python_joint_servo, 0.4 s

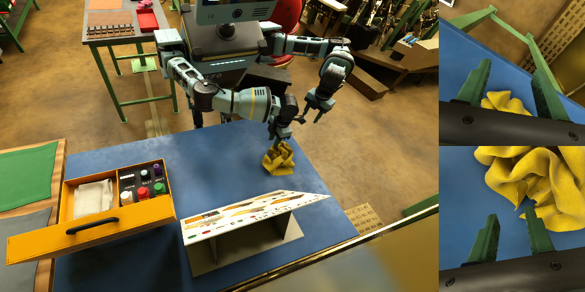R joints 121 -8 -89 59 -89 91 -22, 541 97 76, 1 0 -100, 100 -1 1, 32. L joints 132 56 -94 106 99 -95 -20, 493 299 131, -1 0 -100, 94 35 -1, 50. Torso joints 383. Base. Camera 1009 -371 812, -56 24 -80, 33 94 6
right.servo_j([2.106, -0.141, -1.556, 1.037, -1.558, 1.594, -0.383])
right.gripper.move(0.032)
left.servo_j([2.298, 0.980, -1.637, 1.842, 1.727, -1.662, -0.346])
left.gripper.move(0.050)
torso.move(0.383)
base.move(0.000, 0.000, 0.000)

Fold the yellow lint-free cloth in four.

right.servo_j([2.081, -0.124, -1.570, 1.049, -1.574, 1.571, -0.389])
